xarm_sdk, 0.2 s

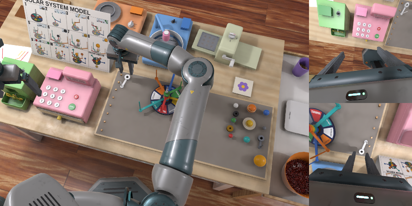R 682 -118 99, 0 0 -100, 26 97 0, 37. L 493 248 304, 0 0 -100, 0 -100 0, 128. Base. Camera 83 -232 1177, 37 -1 -93, -4 -100 -1
right.set_servo_cartesian([682.3, -118.2, 99.0, -180.0, -0.2, 164.9])
right.set_gripper_position(245)
left.set_servo_cartesian([492.8, 248.1, 304.3, -179.9, 0.0, 0.0])
left.set_gripper_position(850)
base.move(0.0, 0.0, 0.0)

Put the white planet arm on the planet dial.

right.set_servo_cartesian([686.5, -113.6, 82.9, -180.0, 0.2, 172.9])
left.set_servo_cartesian([492.7, 248.2, 304.3, -179.9, 0.0, 0.0])
base.move(-0.1, 0.0, 0.0)
